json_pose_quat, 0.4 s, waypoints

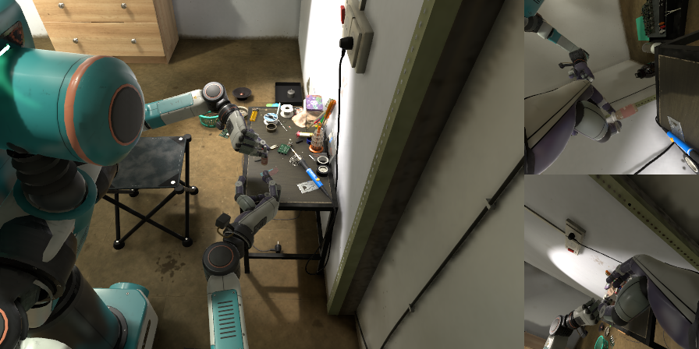R 454 222 652, -25 97 6, 96 26 -7, 40, tips 15 20 122, 24 75 123, 6 75 123, -9 31 78, -18 32 70. L 474 412 569, 90 -18 -39, 19 98 -1, 0, tips 15 -35 122, 16 -63 122, 7 -33 70, -8 -29 64, -17 -31 57. Camera 485 -317 1223, -2 70 -72, 100 2 0
{"right": {"position": [0.454, 0.222, 0.652], "rotation": [0.591, -0.438, -0.528, -0.424], "gripper": 0.040, "thumb": [0.015, 0.020, 0.122], "index": [0.024, 0.075, 0.123], "middle": [0.006, 0.075, 0.123], "ring": [-0.009, 0.031, 0.078], "little": [-0.018, 0.032, 0.070]}, "left": {"position": [0.474, 0.412, 0.569], "rotation": [0.551, 0.078, 0.829, -0.058], "gripper": 0.000, "thumb": [0.015, -0.035, 0.122], "index": [0.016, -0.063, 0.122], "middle": [0.007, -0.033, 0.070], "ring": [-0.008, -0.029, 0.064], "little": [-0.017, -0.031, 0.057]}}

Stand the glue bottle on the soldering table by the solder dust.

{"right": {"position": [0.449, 0.217, 0.653], "rotation": [0.593, -0.436, -0.529, -0.423], "gripper": 0.041, "index": [0.023, 0.074, 0.122], "little": [-0.018, 0.033, 0.070]}, "left": {"position": [0.464, 0.401, 0.503], "rotation": [0.557, -0.009, 0.831, 0.000], "gripper": 0.001, "thumb": [0.017, -0.051, 0.116], "index": [0.017, -0.052, 0.120], "ring": [-0.008, -0.028, 0.063], "little": [-0.016, -0.031, 0.058]}}
